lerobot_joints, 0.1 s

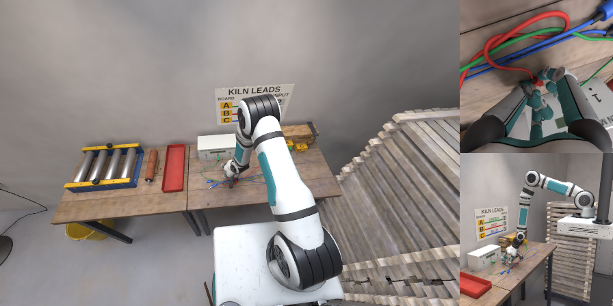R joints -11 62 110 -17 -18 5, 581 128 17, 41 17 -90, 83 35 44, 39, tips 0 28 100, 17 -6 146, 16 21 147, -16 22 146, -17 -6 146. Torso joints 857. Base. Camera 16 180 974, 59 -6 -81, -10 -100 0
{"j1.pos": -11.3, "j2.pos": 61.6, "j3.pos": 110.1, "j4.pos": -16.5, "j5.pos": -18.5, "j6.pos": 5.5, "grip.pos": 24, "thumb_x.pos": 0.0, "thumb_y.pos": 28.2, "thumb_z.pos": 99.9, "index_x.pos": 16.9, "index_y.pos": -6.1, "index_z.pos": 146.3, "middle_x.pos": 15.7, "middle_y.pos": 21.5, "middle_z.pos": 146.7, "ring_x.pos": -15.7, "ring_y.pos": 22.0, "ring_z.pos": 146.3, "little_x.pos": -16.5, "little_y.pos": -5.9, "little_z.pos": 146.3, "t1.pos": 857.3, "forward.pos": 0.0, "left.pos": 0.0, "turn_left.pos": 0.0}

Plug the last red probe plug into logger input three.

{"j1.pos": -11.3, "j2.pos": 61.9, "j3.pos": 110.0, "j4.pos": -16.3, "j5.pos": -18.4, "j6.pos": 5.4, "grip.pos": 24, "thumb_x.pos": 0.0, "thumb_y.pos": 27.5, "thumb_z.pos": 99.1, "index_x.pos": 10.9, "index_y.pos": -3.1, "index_z.pos": 146.2, "middle_x.pos": 15.7, "middle_y.pos": 21.4, "middle_z.pos": 146.8, "ring_x.pos": -16.2, "ring_y.pos": 22.3, "ring_z.pos": 146.3, "little_x.pos": -10.5, "little_y.pos": -2.9, "little_z.pos": 146.3, "t1.pos": 857.1, "forward.pos": 0.0, "left.pos": 0.0, "turn_left.pos": 0.0}
